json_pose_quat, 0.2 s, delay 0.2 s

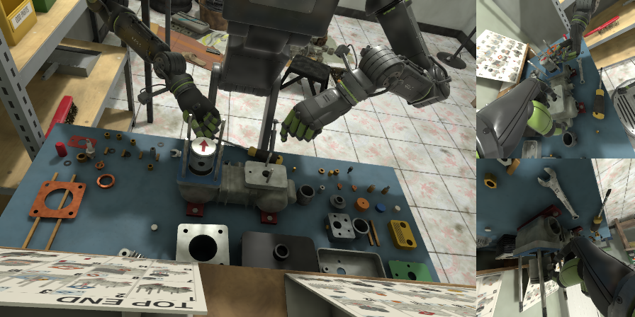R 388 -145 141, 95 29 13, -8 61 -79, 3, tips 14 33 124, 16 58 126, 7 44 65, -10 42 58, -22 41 52. L 370 73 182, 0 0 -100, -31 95 0, 39, tips 15 -10 124, 15 -84 125, 7 -43 74, -10 -40 66, -21 -39 60. Base. Camera 892 -154 662, -66 13 -74, -1 98 18
{"right": {"position": [0.388, -0.145, 0.141], "rotation": [0.715, -0.379, 0.540, -0.232], "gripper": 0.003, "thumb": [0.014, 0.033, 0.124], "index": [0.016, 0.058, 0.126], "middle": [0.007, 0.044, 0.065], "ring": [-0.010, 0.042, 0.058], "little": [-0.022, 0.041, 0.052]}, "left": {"position": [0.370, 0.073, 0.182], "rotation": [0.002, 0.158, -0.987, -0.001], "gripper": 0.039, "thumb": [0.015, -0.010, 0.124], "index": [0.015, -0.084, 0.125], "middle": [0.007, -0.043, 0.074], "ring": [-0.010, -0.040, 0.066], "little": [-0.021, -0.039, 0.060]}, "base": [0.000, 0.000, 0.000]}

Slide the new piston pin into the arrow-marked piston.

{"right": {"gripper": 0.005, "thumb": [0.014, 0.031, 0.124], "index": [0.016, 0.060, 0.126], "middle": [0.007, 0.044, 0.064], "little": [-0.021, 0.041, 0.052]}, "left": {"thumb": [0.015, -0.009, 0.125], "ring": [-0.010, -0.040, 0.065]}}
